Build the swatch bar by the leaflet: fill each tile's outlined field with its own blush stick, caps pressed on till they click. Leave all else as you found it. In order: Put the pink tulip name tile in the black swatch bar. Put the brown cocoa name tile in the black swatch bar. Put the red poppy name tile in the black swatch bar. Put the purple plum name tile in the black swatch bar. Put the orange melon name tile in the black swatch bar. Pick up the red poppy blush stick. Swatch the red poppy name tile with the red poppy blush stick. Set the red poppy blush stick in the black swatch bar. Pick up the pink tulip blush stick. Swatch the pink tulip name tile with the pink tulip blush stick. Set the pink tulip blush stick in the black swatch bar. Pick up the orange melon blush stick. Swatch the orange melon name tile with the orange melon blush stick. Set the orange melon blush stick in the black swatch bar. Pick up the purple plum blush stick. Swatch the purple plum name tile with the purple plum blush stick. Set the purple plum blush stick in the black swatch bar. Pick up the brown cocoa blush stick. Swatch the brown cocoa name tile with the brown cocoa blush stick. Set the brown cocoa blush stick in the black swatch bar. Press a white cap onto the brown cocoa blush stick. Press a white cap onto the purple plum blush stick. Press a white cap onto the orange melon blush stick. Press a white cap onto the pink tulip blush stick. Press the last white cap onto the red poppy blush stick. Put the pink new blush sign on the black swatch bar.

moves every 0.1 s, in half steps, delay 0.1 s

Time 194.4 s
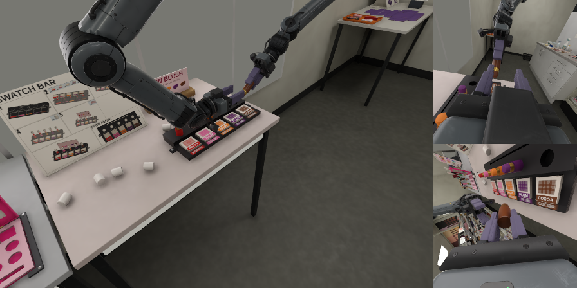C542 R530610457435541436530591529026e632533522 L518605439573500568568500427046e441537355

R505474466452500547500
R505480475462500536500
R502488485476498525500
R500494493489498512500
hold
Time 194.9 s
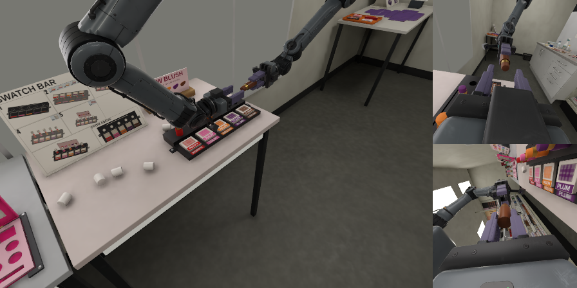C542 R531605451430500429500600500026e629542516 L517605439573500568568500427046e441537355

hold
hold
L515500512
L532500527501498502500
L544500539
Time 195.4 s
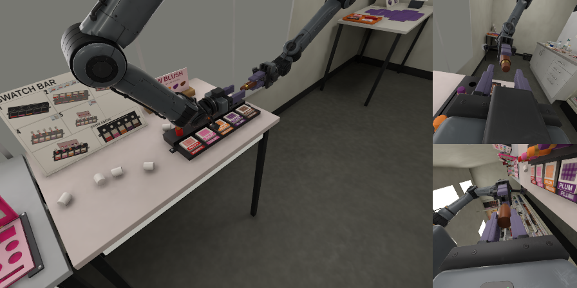C542 R531605451430500429500600500026e629542516 L522605443573500569569500427046e442539357

L547500544e514526534
L541500538
R500500500 L531500530
L517500515
hold
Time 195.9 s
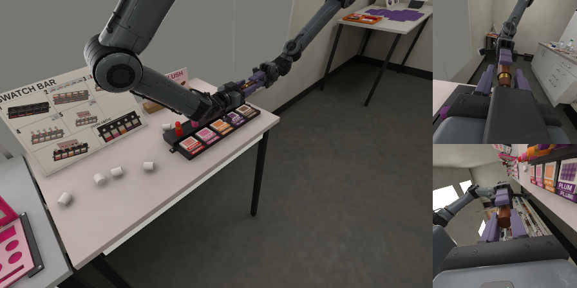C542 R531605451430500429500600500026e629541516 L531605451573500569569500427046e446545364

hold
L499500498500500500460
L500500500500500500460
L500500500500500500460
hold
L500500500500500500462
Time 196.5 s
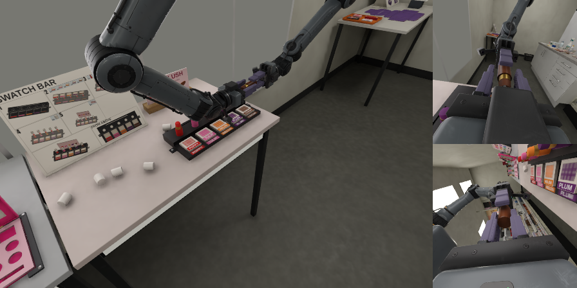C542 R531605451430500429500600500026e629541516 L531605451572500569569500428031e446545363

hold
hold
hold
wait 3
R500500500498500501520
hold
